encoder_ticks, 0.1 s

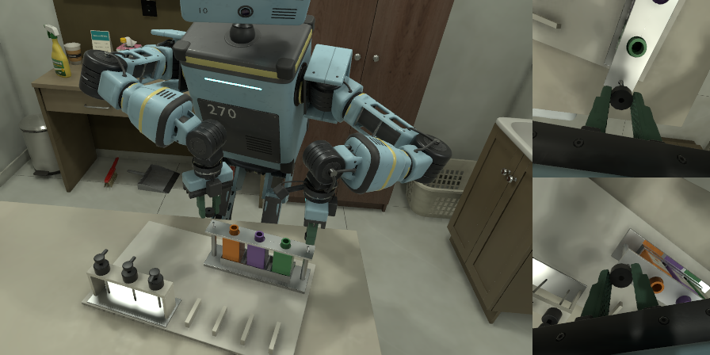R joints 123 3 -106 91 -77 75 -144, 428 55 176, 0 0 -100, -76 65 0, 27. L joints 84 63 -59 119 83 -102 153, 419 317 180, 0 0 -100, -98 -19 0, 26. Torso joints 457. Base. Camera 1082 388 807, -78 -23 -58, -32 95 6
3445,2079,841,3089,1168,2900,404,27,3001,2763,1373,3400,2987,892,3792,26,457,0,0,2048

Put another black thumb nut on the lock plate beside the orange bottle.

3442,2060,853,3065,1170,2913,329,0,3002,2763,1374,3401,2988,892,3792,0,457,0,0,2048
